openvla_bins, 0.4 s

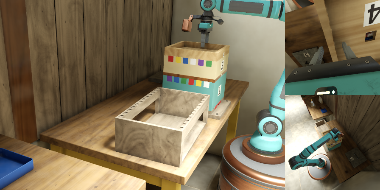R 353 -288 1749, -3 95 31, -45 26 -85, 60. Camera 609, 3 -95 -32

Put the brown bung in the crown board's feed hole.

139 73 126 128 130 129 139
